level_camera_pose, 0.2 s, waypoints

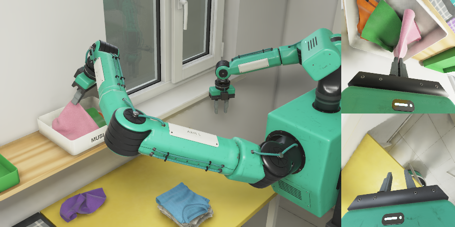R 234 965 1738, 0 100 0, 98 0 21, 34. L -319 658 1259, -54 84 11, -33 -10 -94, 3. Base. Camera 1907, 0 49 87, 100 0 0
R559741685500600500598500521034 L420664565446584511467490406003 B500500500

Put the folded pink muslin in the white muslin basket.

R558741685 L421666568447584509466489407004
